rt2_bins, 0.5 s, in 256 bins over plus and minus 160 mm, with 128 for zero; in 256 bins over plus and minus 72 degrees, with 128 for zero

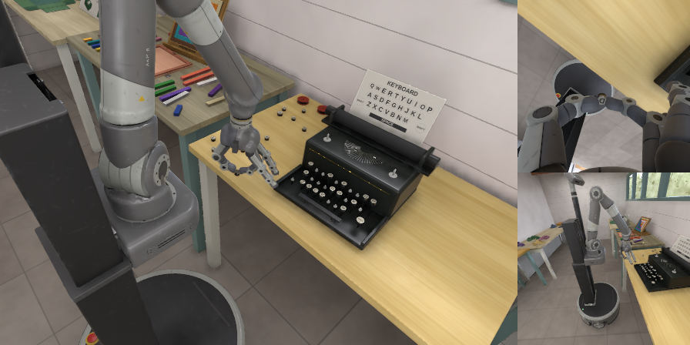R 370 26 75, -3 1 -100, 59 -81 -3, 9, tips 0 -20 158, 30 111 168, 0 13 160, -30 117 164. Base. Camera -136 -575 784, 52 53 -67, 74 -67 5

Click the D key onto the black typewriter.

0 138 84 135 130 126 202 255 128 128 128 128 128 128 128 128 128 128 128 128 128 128 128
